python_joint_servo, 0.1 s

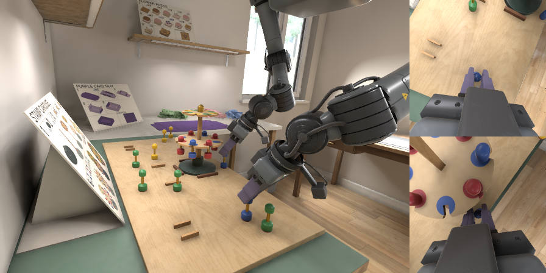R joints -25 -5 -42 83 69 -33 25, 226 -120 79, 38 -38 -85, -71 -70 0, 19. L joints -3 23 -16 78 -55 -28 -8, 357 165 79, 14 -51 -85, -97 -25 0, 19. Torso joints 775. Base. Camera 690 507 335, -50 -83 -25, -86 50 6
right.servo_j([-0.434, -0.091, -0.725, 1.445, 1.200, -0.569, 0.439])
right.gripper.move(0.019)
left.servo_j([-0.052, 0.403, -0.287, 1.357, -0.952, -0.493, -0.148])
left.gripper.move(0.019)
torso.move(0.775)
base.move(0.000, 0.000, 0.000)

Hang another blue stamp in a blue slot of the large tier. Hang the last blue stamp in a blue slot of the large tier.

right.servo_j([-0.437, -0.093, -0.728, 1.451, 1.207, -0.568, 0.432])
right.gripper.move(0.000)
left.servo_j([-0.053, 0.404, -0.286, 1.361, -0.955, -0.494, -0.144])
left.gripper.move(0.000)
